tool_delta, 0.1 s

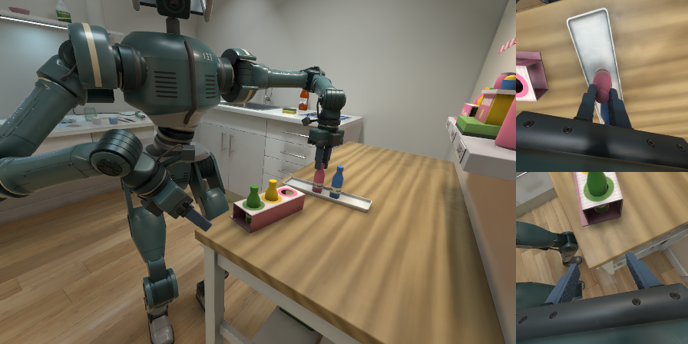R -118 289 440, 48 78 39, 64 -1 -77, 74. L 229 250 724, 0 100 -1, 87 0 49, 20. Base. Camera 351, 3 37 93, 100 -7 0

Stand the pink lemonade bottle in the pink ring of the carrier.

R500500500 L500500497500500500496
